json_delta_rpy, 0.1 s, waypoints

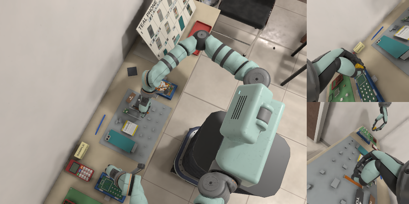R 475 35 46, -9 7 -99, 7 100 6, 0, tips 15 30 90, 16 47 92, 5 38 53. L 464 341 120, 0 -1 -100, -100 -1 0, 5, tips 12 -30 104, 21 -48 105, 5 -48 105. Base. Camera 302 305 1257, 13 -26 -96, -90 -44 0

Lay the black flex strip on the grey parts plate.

{"right": {"position": {"x": 4.7, "y": 18.4, "z": -16.3}, "rotation": {"roll": 0.3, "pitch": -0.4, "yaw": -0.2}, "grip": 0.01, "thumb": {"thumb_x": 0.8, "thumb_y": 4.7, "thumb_z": -2.2}, "index": {"index_x": 0.5, "index_y": -4.0, "index_z": -2.0}, "middle": {"middle_x": 0.0, "middle_y": 0.0, "middle_z": -0.1}}, "left": {"position": {"x": 0.0, "y": -1.0, "z": 0.3}, "rotation": {"roll": 0.5, "pitch": -0.1, "yaw": -0.1}, "grip": 0.00, "thumb": {"thumb_x": 3.4, "thumb_y": -18.1, "thumb_z": -7.0}, "index": {"index_x": -3.5, "index_y": 12.9, "index_z": -5.3}, "middle": {"middle_x": -0.2, "middle_y": 6.8, "middle_z": -3.0}}, "base": {"forward": 0.0, "left": -0.2, "turn_left": 0.0}}
